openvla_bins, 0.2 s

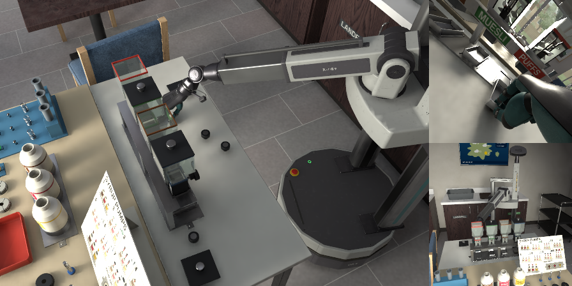R -181 -110 1702, -13 60 79, -89 27 -36, 0, tips 14 41 121, 23 54 121, 6 54 122, -7 29 64, -17 31 57. Base. Camera 1322, -1 -60 -80

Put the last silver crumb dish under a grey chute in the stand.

121 131 126 128 128 129 0 128 128 128 128 128 128 128 128 128 128 128 128 128 128 128 128 128 128
